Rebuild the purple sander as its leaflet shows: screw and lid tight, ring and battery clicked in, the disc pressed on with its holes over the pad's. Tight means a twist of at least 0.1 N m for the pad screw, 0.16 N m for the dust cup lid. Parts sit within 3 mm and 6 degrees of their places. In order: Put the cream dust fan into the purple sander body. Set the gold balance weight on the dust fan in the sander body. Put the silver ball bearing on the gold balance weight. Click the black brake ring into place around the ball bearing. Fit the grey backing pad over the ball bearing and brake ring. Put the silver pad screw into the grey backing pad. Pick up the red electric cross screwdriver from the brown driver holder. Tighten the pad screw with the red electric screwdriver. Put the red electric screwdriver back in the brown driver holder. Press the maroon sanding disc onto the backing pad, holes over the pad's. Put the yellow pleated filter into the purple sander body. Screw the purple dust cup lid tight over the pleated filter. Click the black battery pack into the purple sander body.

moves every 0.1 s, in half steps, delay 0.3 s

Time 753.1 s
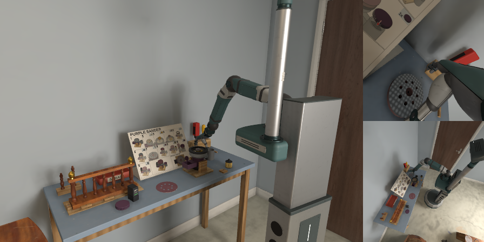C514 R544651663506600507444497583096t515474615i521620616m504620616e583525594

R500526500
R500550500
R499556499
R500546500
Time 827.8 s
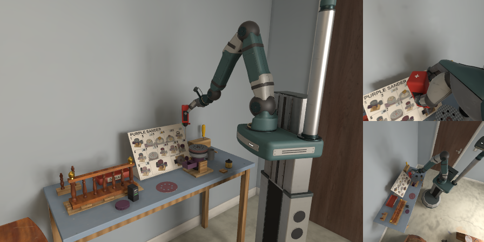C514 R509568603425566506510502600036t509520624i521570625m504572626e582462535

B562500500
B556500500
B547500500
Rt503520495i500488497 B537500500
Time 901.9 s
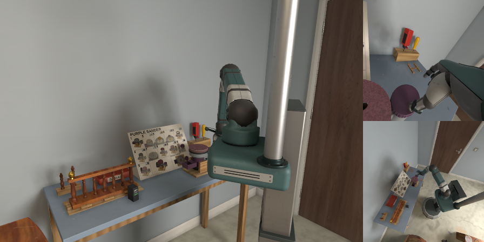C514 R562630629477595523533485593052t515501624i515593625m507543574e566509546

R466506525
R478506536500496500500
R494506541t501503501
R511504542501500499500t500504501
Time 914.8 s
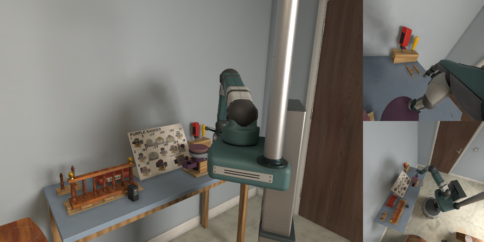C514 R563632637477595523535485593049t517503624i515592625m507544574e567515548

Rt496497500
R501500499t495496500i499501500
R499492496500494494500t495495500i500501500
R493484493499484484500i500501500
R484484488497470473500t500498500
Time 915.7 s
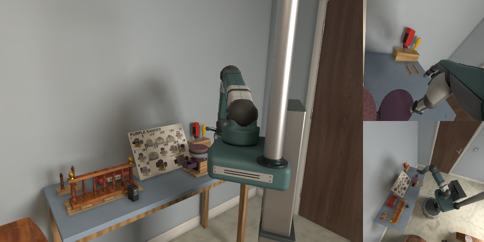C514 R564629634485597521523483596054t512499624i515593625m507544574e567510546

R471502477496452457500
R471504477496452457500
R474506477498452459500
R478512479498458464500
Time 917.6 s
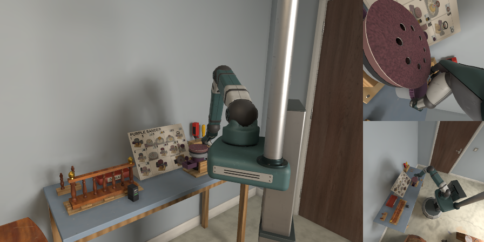C514 R554637624536590525443500582042t515508625i515586625m507544571e558511546

R499500499499502501500m500500497
R500498500495508507500
R501498501491516514500m500500497
R503498503489522518500
R504498502491524519500t502513500m500500497
R504498502492522518500
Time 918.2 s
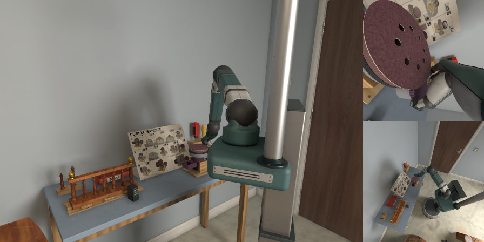C514 R554637624535591523445500584042t514508624i515586625m507544566e558511546

R506498500492522518500
R506498500494524517500t505514500m500501499
R507498502494524517500
R508498500495524518500
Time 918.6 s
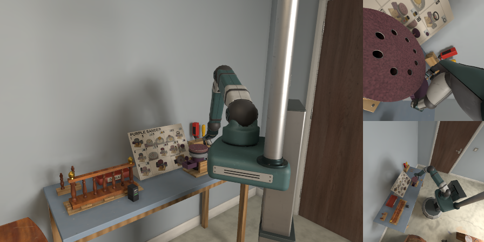C514 R554637624524596511461500592042t512508624i515585625m507544563e559511546

R507498499495526518500
R507498499495526518500
R508498500496524517500t506513499
R508500500498516510500
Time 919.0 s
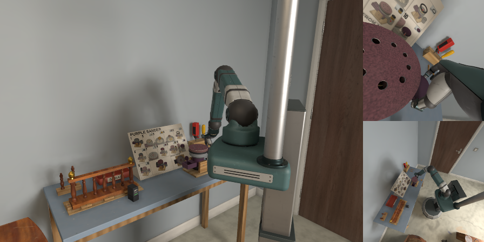C514 R554637624515599504475500597042t512508625i516586625m507545562e560511546

hold
hold
R507498499500508506500
R507498499499516511500
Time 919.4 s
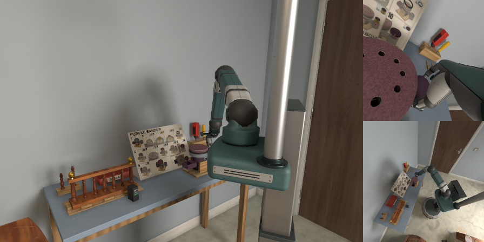C514 R554637624504600500490500599042t513508624i516586625m507545562e560511546

R507500499499520514500t507513499
R507500499501518513500
R507498499500512508500
hold
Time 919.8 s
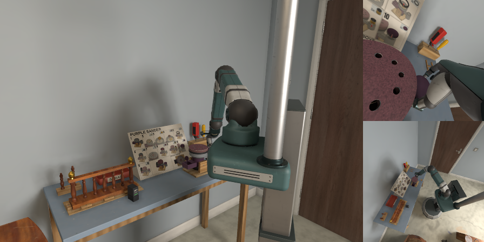C514 R554637624501600500495500600042t513509624i516586625m507545562e561511546

hold
Rt506510500i499489500
Rt502503500i499496500
Rt500499500i500501500
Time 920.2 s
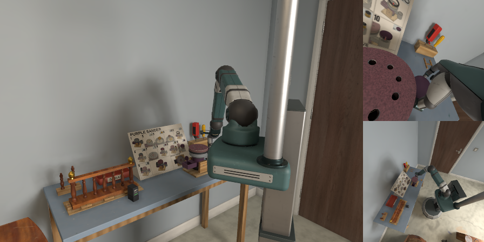C514 R554637624495600500503500600042t513508624i516586625m507545562e561511546

Rt500497500i500503500
Rt500495500i500504500
R504500499t501492500i499507500m500499505
Rt502495500i499504500m500498507
Rm500499508
R500498500m500500506
R500486500m499500505
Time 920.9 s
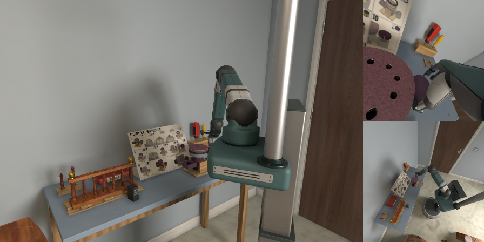C514 R555636624495600500504500600050t513503624i516592625m507545563e561511546

R500468500
R500444500
R500432500
R500450500
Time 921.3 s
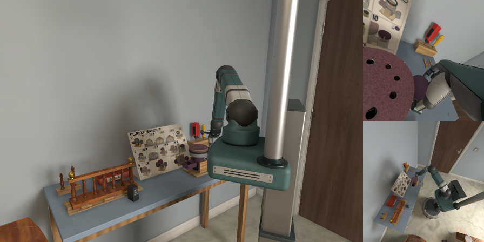C514 R555636624495600500504500600053t515500624i515593625m506543573e562510546

hold
hold
hold
hold
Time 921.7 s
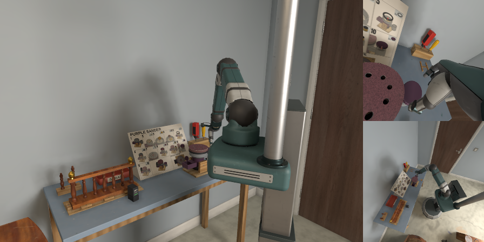C514 R555624624495600500504500600053t515500624i515593625m506543574e562502542

Rt500498500i500502500m500500504
Rt500495500i502506500m500502521
R500500500t500491499i504510499m498523542
Rt501490499i505509499m498555544
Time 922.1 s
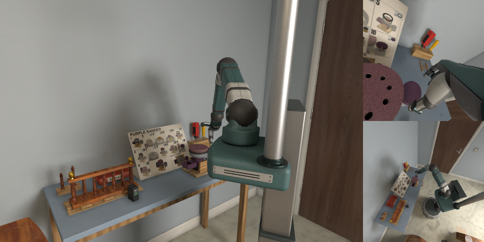C514 R555624624495600500504500600053t515500624i515593625m506543574e562502542

Rm499553527
Rm501536508
Rt500499500m500517500
Rm500508499
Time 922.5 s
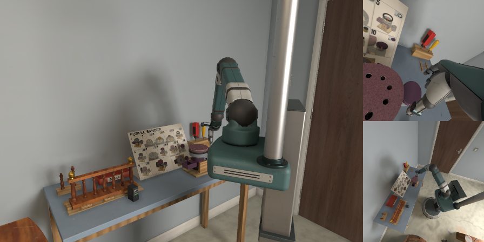C514 R555624624495600500504500600079t515491624i519604625m504567618e562502542

R499496499t500505501i500495501m500495499
R491476490t500512501i500488501m500489499
R477456478500496500500t500515501i500486501m500488500
R453452457501492501500t500513500i500489500m500488500
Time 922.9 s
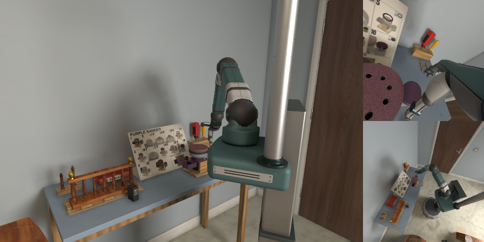C514 R555624624495600500504500600096t515488623i521606624m504605626e562502542

R431462438500490503500t500502500i501500500m500498500
R419476428500486503500t500506500i500496500m500496500
R415486424499484501500t500502500i500500499m500499500
R413496422500484503500t500508500i500496500m500497500
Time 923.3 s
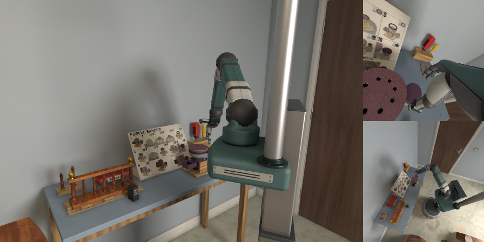C514 R550617619494600501501499600072t516503624i521590626m504591625e559495537

R413502422498484504500t499501500i500498500m500498500
R410506422498484504500t500504500i500496500m500498500
R412508423498484504500t500498500i500499500
R412512423498482504500t500498500
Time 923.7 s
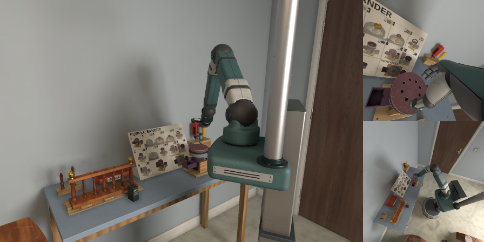C514 R533613604493600500491499600065t516508624i521588625m504588625e552487530

R412512423498482504500
R410514422498480504500
R410516422498480504500
R412518423498480504500
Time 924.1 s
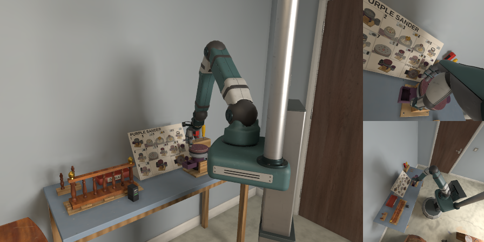C514 R516615588490600499479499598063t515508625i521586625m504586625e543484525

R413518422498480504500
R412520423498480504500
R413522422497478503500
R413524422497478503500
